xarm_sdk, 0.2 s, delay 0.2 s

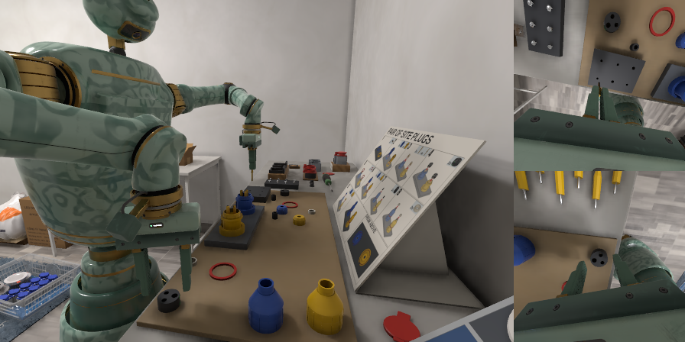R 369 -303 49, 1 0 -100, -94 -34 -1, 49. L 381 285 114, 1 0 -100, -1 -100 0, 5. Camera 572 -614 303, -19 96 -22, 98 19 -1
right.set_servo_cartesian([368.6, -302.8, 48.8, -179.6, -0.1, -70.2])
right.set_gripper_position(376)
left.set_servo_cartesian([381.2, 284.7, 114.4, 179.8, -0.3, -0.4])
left.set_gripper_position(38)

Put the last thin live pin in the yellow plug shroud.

right.set_servo_cartesian([368.6, -303.0, 48.7, -179.6, -0.1, -70.2])
left.set_servo_cartesian([385.9, 211.2, 197.6, 180.1, -0.3, -11.5])
left.set_gripper_position(0)
